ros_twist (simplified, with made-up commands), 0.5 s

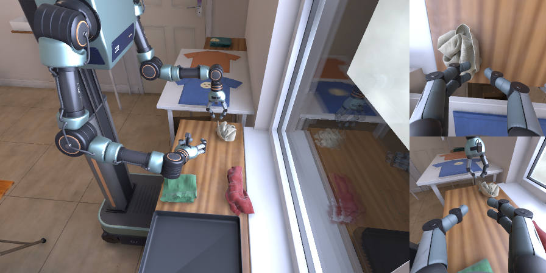R 396 -111 171, 24 91 -34, 97 -25 0, 34, tips 0 -26 146, 12 25 146, -12 25 146. L 478 179 105, 7 -12 -99, -100 3 -8, 23, tips 0 21 146, 12 -20 146, -12 -20 146. Base. Camera 488 -839 846, -6 75 -66, 100 8 1

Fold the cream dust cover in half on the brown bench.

right_twist: {linear: {x: 0.000, y: 0.000, z: 0.000}, angular: {x: 0.00, y: 0.00, z: 0.00}}
right_gripper: {position: 0.034}
right_thumb: {thumb_x: 0.000, thumb_y: 0.000, thumb_z: 0.000}
right_index: {index_x: 0.000, index_y: 0.000, index_z: 0.000}
right_middle: {middle_x: 0.000, middle_y: 0.000, middle_z: 0.000}
left_twist: {linear: {x: -0.004, y: 0.003, z: -0.009}, angular: {x: 0.07, y: 0.08, z: 0.41}}
left_gripper: {position: 0.024}
left_thumb: {thumb_x: 0.000, thumb_y: 0.000, thumb_z: 0.000}
left_index: {index_x: 0.000, index_y: 0.000, index_z: 0.000}
left_middle: {middle_x: 0.000, middle_y: 0.000, middle_z: 0.000}
cmd_vel: {linear: {x: 0.000, y: 0.000}, angular: {z: 0.000}}
